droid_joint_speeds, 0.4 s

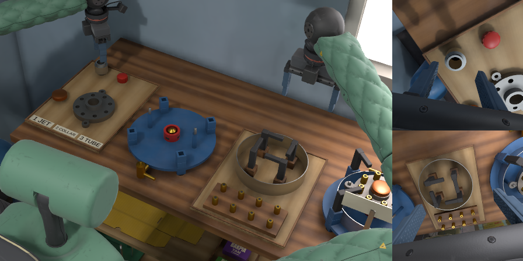R joints 131 52 -101 101 -61 106 -129, 678 -296 258, 0 0 -100, 0 -100 0, 110. L joints 119 58 -104 100 107 -98 0, 753 391 92, -1 -1 -100, -65 -76 1, 61. Torso joints 329. Camera -453 -546 1188, 65 32 -69, 47 -88 4

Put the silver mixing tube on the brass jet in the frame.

[0.00, 0.00, 0.00, 0.00, 0.00, 0.00, 0.00, 0.00, -0.02, 0.02, 0.00, 0.00, -0.03, 0.03, 0.00, 0.45, 0.000]
